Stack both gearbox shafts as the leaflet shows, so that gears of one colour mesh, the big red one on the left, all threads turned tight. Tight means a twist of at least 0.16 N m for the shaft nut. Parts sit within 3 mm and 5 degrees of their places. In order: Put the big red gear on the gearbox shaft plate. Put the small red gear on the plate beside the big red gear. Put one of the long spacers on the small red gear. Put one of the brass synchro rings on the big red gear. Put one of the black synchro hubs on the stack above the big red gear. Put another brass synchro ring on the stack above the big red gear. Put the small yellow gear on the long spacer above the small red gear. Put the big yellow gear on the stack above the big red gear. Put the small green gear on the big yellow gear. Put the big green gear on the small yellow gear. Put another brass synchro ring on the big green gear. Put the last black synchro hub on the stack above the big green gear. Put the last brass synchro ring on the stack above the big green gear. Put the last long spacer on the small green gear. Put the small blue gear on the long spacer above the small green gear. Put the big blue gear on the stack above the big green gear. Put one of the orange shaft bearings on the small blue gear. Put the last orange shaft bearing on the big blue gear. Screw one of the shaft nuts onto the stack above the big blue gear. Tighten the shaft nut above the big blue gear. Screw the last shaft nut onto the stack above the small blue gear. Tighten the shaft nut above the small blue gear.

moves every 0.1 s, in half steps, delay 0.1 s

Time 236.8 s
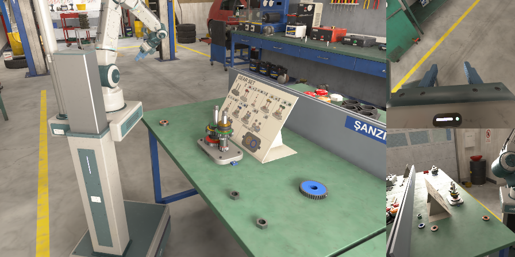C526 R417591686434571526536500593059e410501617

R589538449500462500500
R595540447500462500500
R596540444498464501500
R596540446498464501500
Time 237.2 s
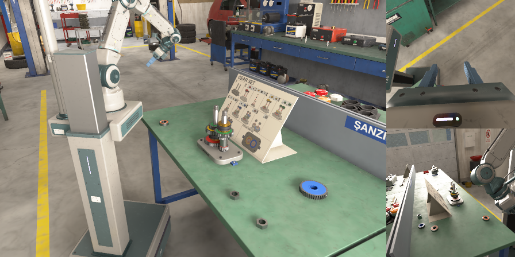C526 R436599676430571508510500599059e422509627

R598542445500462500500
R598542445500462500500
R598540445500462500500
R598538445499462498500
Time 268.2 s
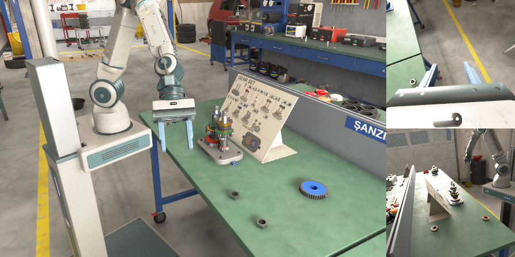C526 R491592406511571431401500485057e453501512

R598544537503484501500
R599546539503482501500
R599544539504484500500
R599544539504484500500
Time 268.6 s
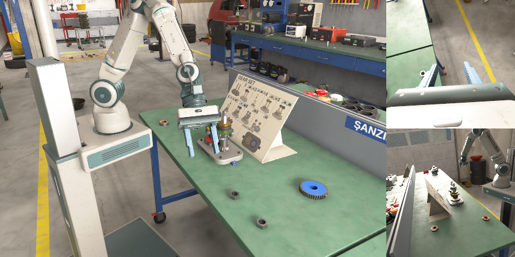C526 R511601413517573434403499474057e464506512

R600546537504482500500
R599546539503482501500
R599546539503482501500
R599546539503482501540
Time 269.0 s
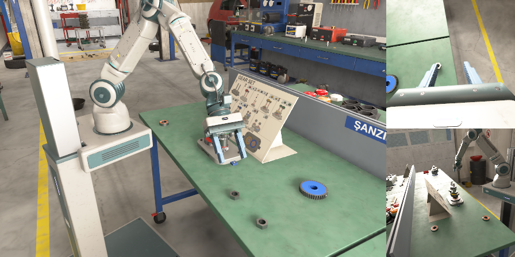C526 R531610421524575438407500463057e473514511

R598546537504482500540
R598546537504482500540
R598546537503482501500
R599546539503480501500
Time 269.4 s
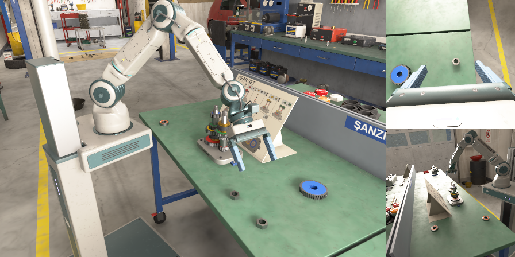C526 R552620429531577444412500452109e482522507

R599548539503480501500e540552482
R596548538504478500500e540556478
R596550538505478502500
R596550538503478503500
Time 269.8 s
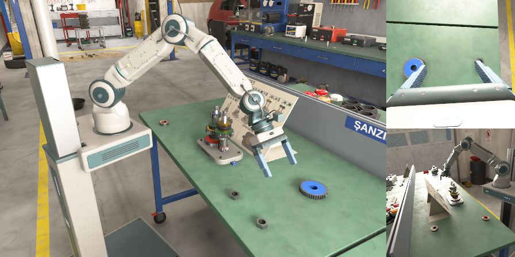C526 R572630437538578451420500439109e490534502

R596550538503476503500
R594552539503476501500
R590550534503476501500
R584548535503476503500
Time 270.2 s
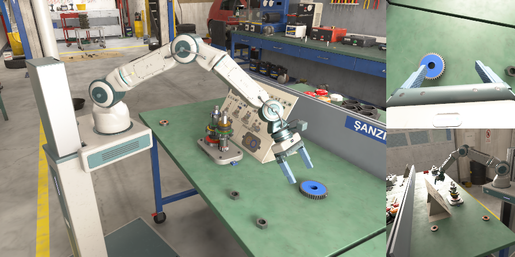C526 R592641445543580459431500427109e497550495

R566538525503480503500
R545526517503484501500
R522512510
hold
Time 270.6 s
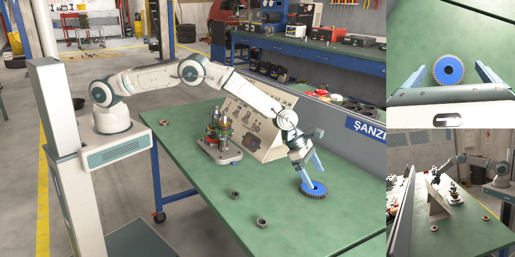C526 R604648450546582467442500419109e500563491

hold
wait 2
R500500500
R498508501
R497526503
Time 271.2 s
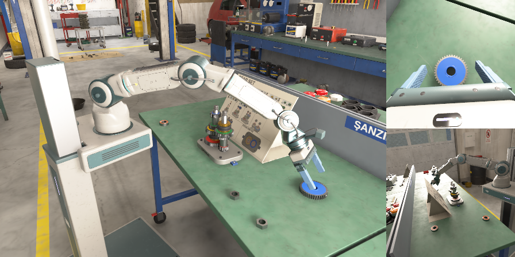C526 R604648450547582467442500419109e501563491

R498540505
R500548504
R499542503
R498532501
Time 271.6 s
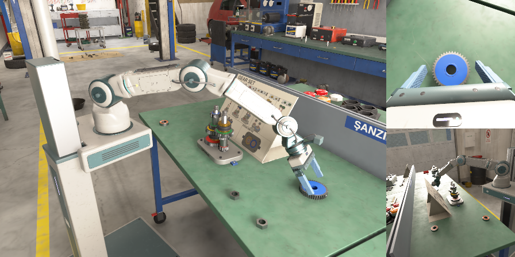C526 R604657451546582467442500419109e502568492

R500516500
R500506500
R500500500
R500500500500500500471
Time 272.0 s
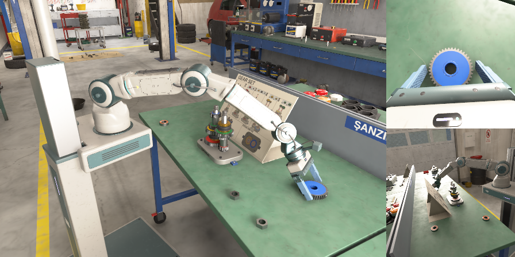C526 R604660451547582467442500419109e502570492

hold
hold
hold
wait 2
R498480501
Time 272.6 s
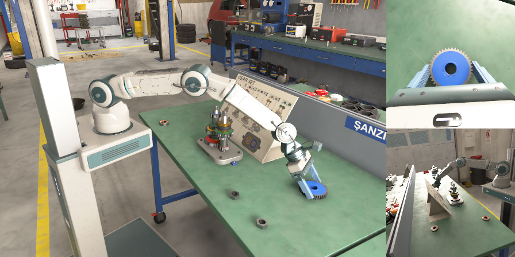C526 R604660451547582467442500419092e502570492

R495458504
R488424512
R474402525
R460398538
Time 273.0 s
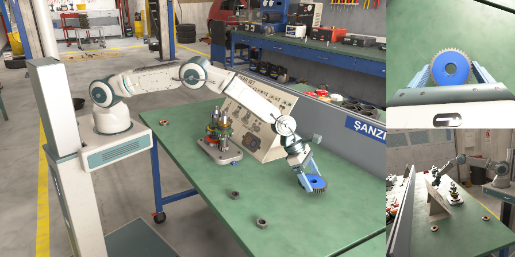C526 R601648453546582467442500419092e500558493

R451406546
R442416552
R438420556
R433426561
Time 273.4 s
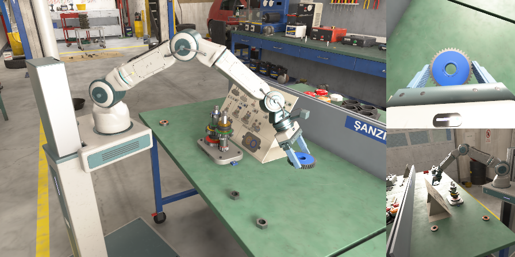C526 R590631463547582467442500419092e491536502

R430432564
R426438566
R426442566
R425446567
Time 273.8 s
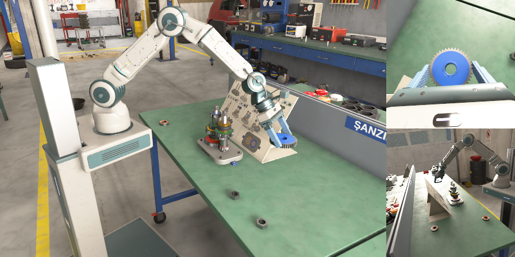C526 R576619476547582467442500419092e480519513

R424448569e436440562
R422452570
R423456572
R420460571
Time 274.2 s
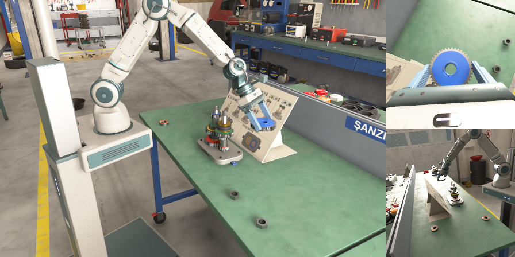C526 R560610490547582467442500419092e465507524

R420464571
R418468572
R419472574
R420480571
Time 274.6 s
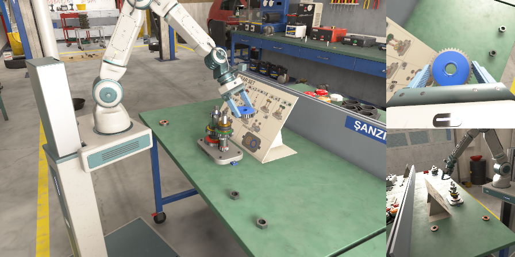C526 R544604505547582467442500419092e449499531

R425486567
R440492553
R459496536
R481498517
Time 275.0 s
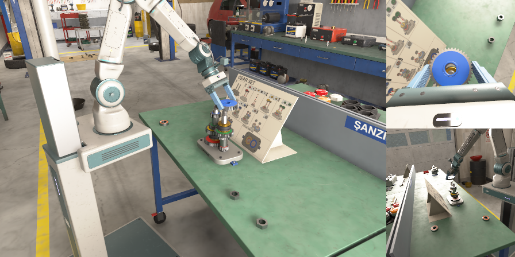C526 R531603516547582467442501419092e439496533

R494498505
hold
hold
R500506500498498501500
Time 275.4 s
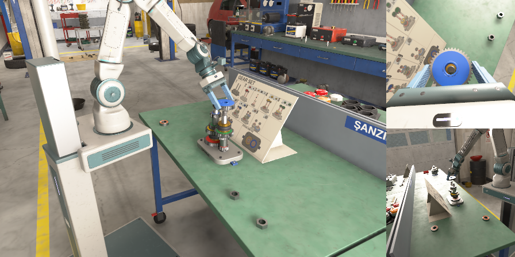C526 R531603517547582467441500419092e439496533

R500518500
R500526500
R501524502
R498524501
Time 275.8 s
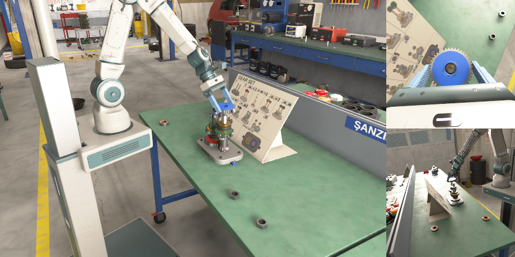C526 R531608516546582467442499418092e442497535

R498526501
R498530501
R498530501
R498530501
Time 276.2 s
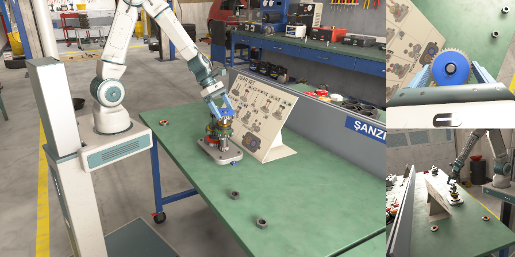C526 R531615517547582467442500418092e447500540

R498528501
R498520501
R497512499
R497504499
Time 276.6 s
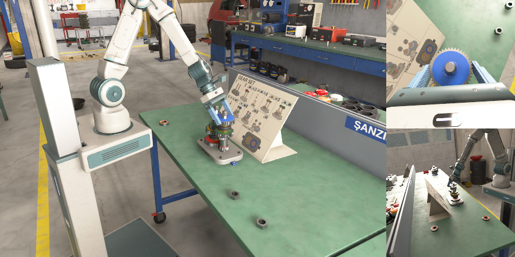C526 R531620517547582467442500418092e451503546

hold
hold
R498500501500500500510
R498498501500500500509
hold
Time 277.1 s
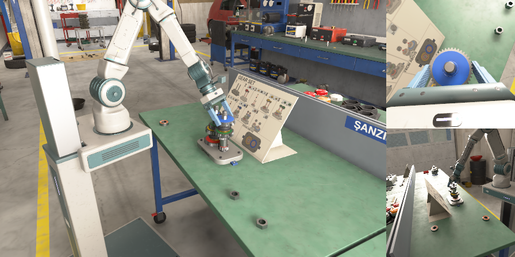C526 R531621517547582467442500418102e451503546

hold
hold
hold
hold
R498480501
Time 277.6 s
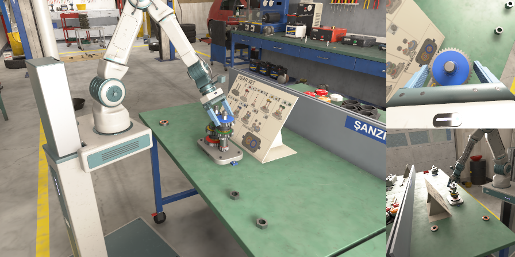C526 R531620517547582467442500418101e451503546

R494454505
R489424509
R484406518
R480408544
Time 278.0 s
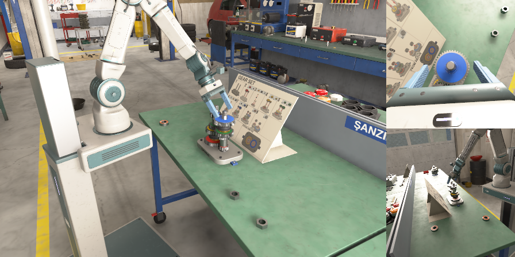C526 R529607519547582467442500418101e440496535

R474426569
R474462595
R478494606
R482520611
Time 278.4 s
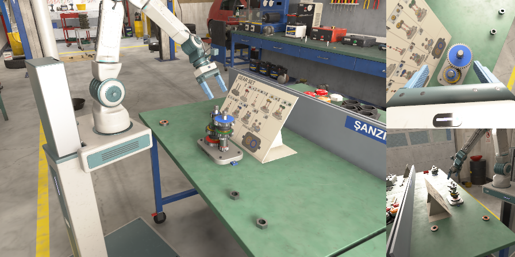C526 R524597536547582467442500418101e432494533

R487534609
R493544606
R496552603
R500556603
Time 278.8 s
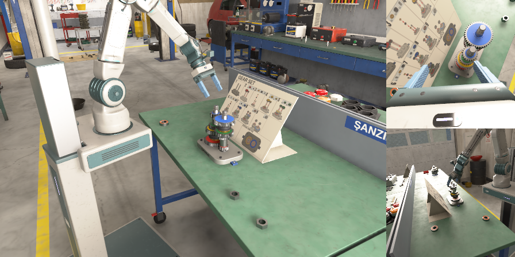C526 R522606558547582466442500418101e438498546

R501558600502500499464e533540584
R506560601
R509560599500500500500
R516562596
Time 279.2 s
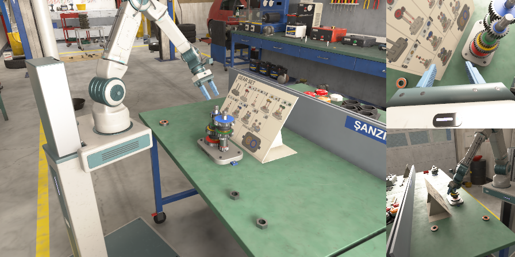C526 R523618579547582466442500419065e445507563

R520562594
R524562592
R528560593
R536560591
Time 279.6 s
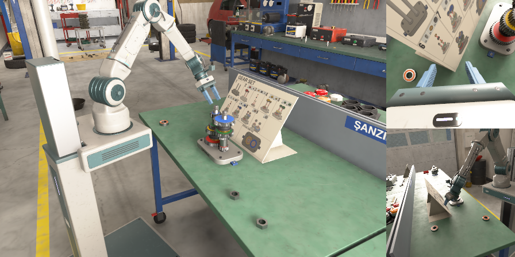C526 R528631599547582466442499419065e453521577

R543558590
R550556587
R557552584
R567544577
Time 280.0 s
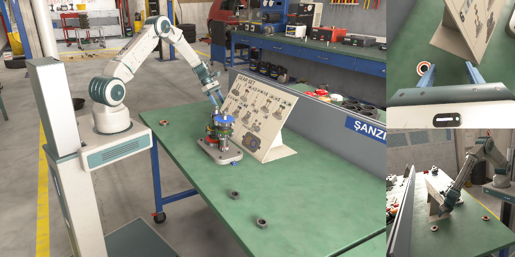C526 R538642617546582466442499419065e462540588

R570536567
R560524550
R545514532
R524504515
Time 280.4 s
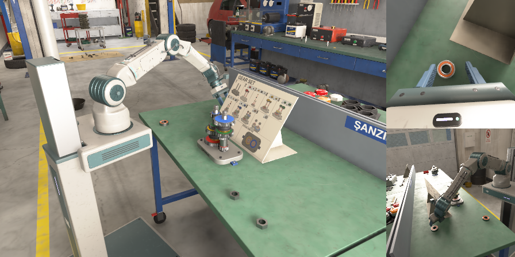C526 R549648628546582466442499419065e470558592

hold
hold
hold
R501516502
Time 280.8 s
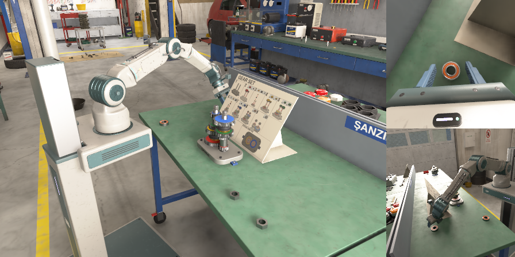C526 R550648629547582466442500419065e470559592

R501534502
R500546500
R500544500
R500536500
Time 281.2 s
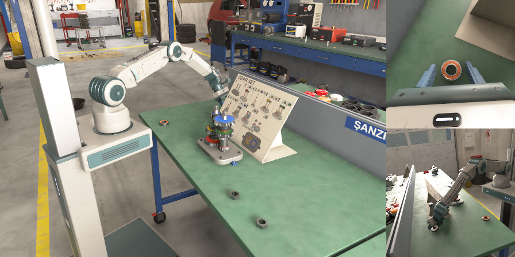C526 R551656629547582466442500419065e471564593

R501522502
R500510500
hold
hold
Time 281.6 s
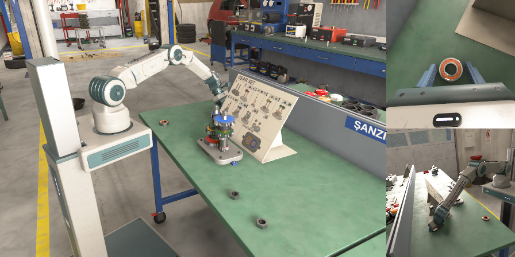C526 R551659629547582466442500418065e472567593

hold
R500500500500500500475
hold
hold
hold
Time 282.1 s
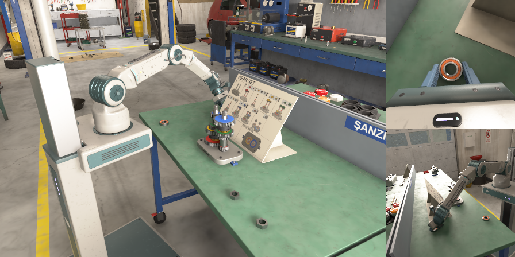C526 R551659629547582466442500418050e472567593

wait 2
R500480500
R499456498
R492426493
R484410483
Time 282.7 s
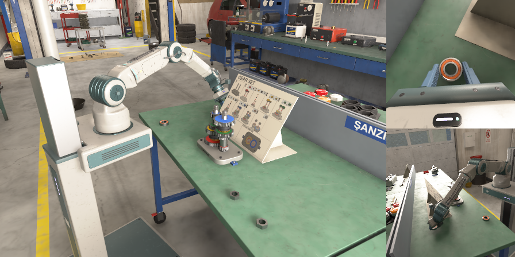C526 R550652629547582467442500418050e471560592

R474400472
R467402460
R457410449
R452418442
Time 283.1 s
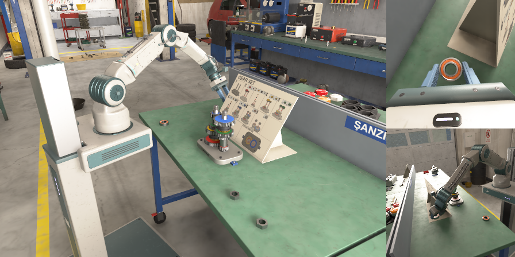C526 R544632621547582467442500418050e464539586

R448428433
R449434424
R448442418
R447450416
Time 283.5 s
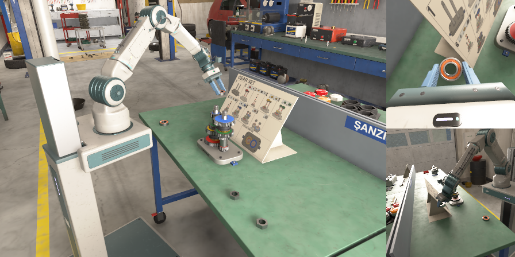C526 R533618606547582467442500418050e454520575

R447456412
R450460408
R455464404
R460470402
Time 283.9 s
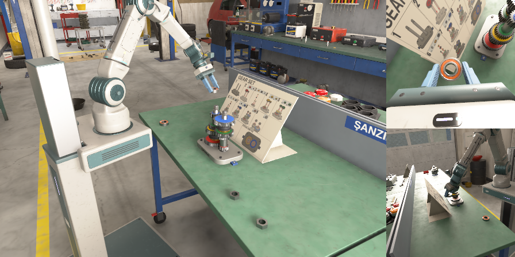C526 R523610587547582467442500418050e445506561

R465474397
R471478395
R479482393
R489486391
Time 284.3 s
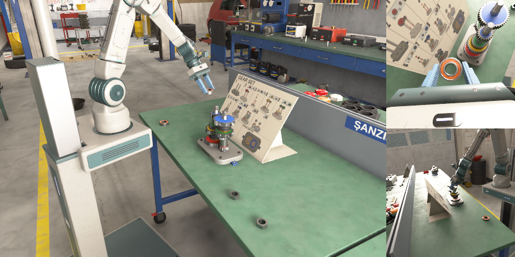C526 R516606566547582467442500418050e437498547

R501490390
R513492391
R524496397
R532500409
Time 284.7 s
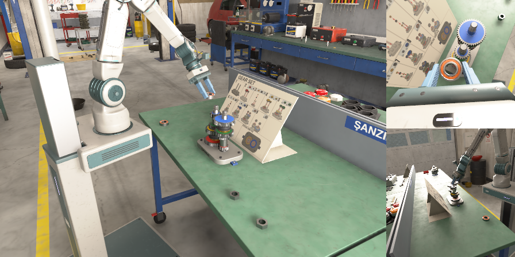C526 R518604544547582467442500419050e433495537

R532502429
R525500454
R514500478
hold
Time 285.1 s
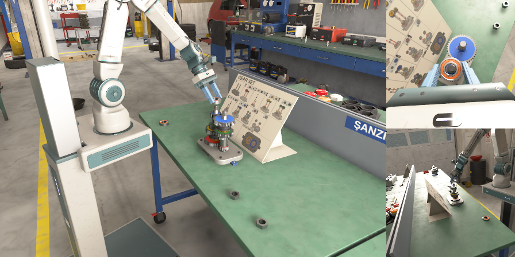C526 R523605533546582467442500419050e436495535

hold
hold
R500510500
R500522500
R503532501
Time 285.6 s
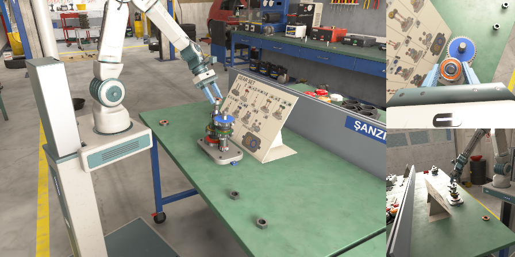C526 R523606533547582466442500419050e437496536

R501534502
R500532500
R497530499
R499524498
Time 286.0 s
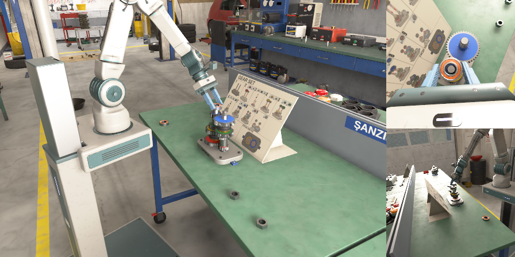C526 R524613533547582466442500419050e441498541

R500518500
R501510502
hold
hold
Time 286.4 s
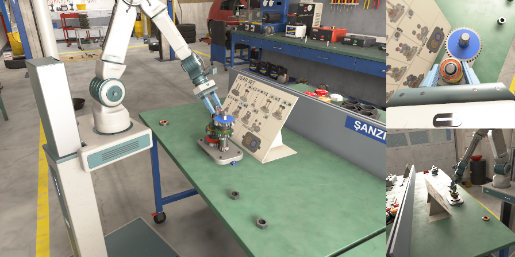C526 R524616533547582466442500419050e443499543

R500500500
R500500500500500500510
hold
R500498500
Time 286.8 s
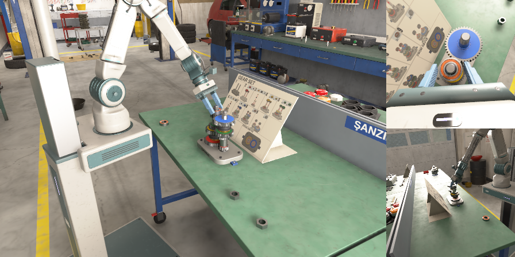C526 R524616533547582466442500419060e443499543

hold
hold
hold
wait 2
R485492511
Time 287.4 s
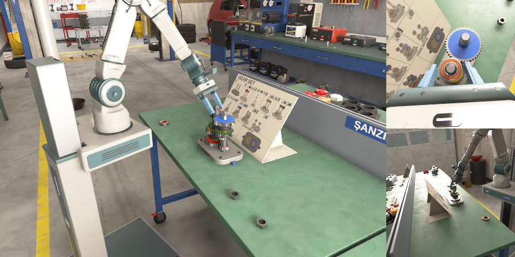C526 R524616533547582466442500419060e443499543

R467486524
R445494544
R431508561
R426522575
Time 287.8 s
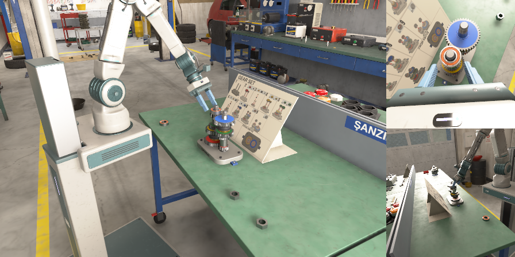C526 R514615541547582466442500419060e437497542

R424532576501500502500
R426540575
R429542576
R429544576
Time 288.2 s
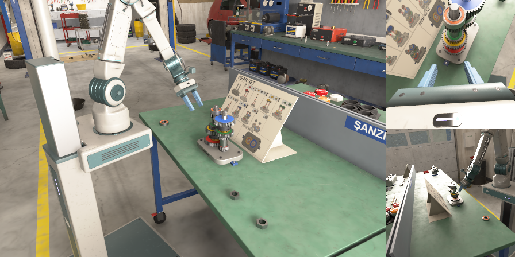C526 R499622557547582467442500419060e435499550

R428546574500500500505e487524565
R431546575e485528570
R431546575
R431546575
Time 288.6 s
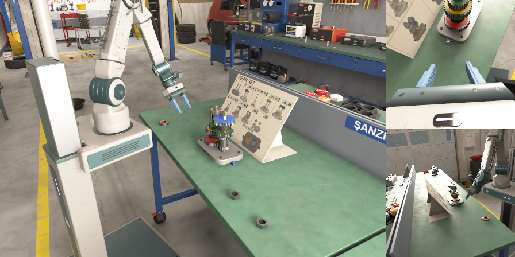C526 R484632573547582466442500418065e432504564

R431548575
R431546575
R431546575
R432542572501500502500
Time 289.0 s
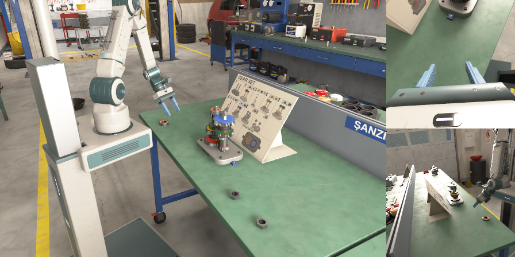C526 R470641588547581466442500419065e428512578

R436540568
R451530553
R465520535
R483508516
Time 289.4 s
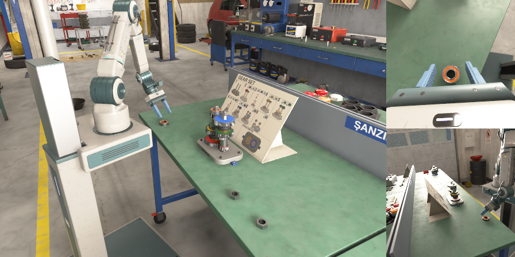C526 R459648600547582466442500419065e425519586

hold
R500500500
hold
R500502500
R504516498
R506532499
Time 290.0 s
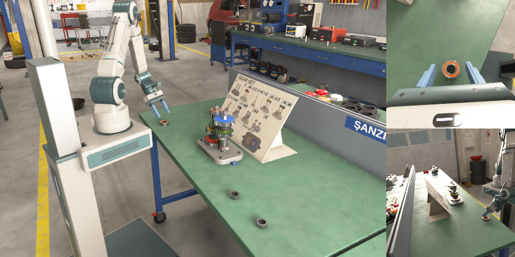C526 R458649600547582467442500419065e425520588

R504544500
R500546500
R499536498
R500524500
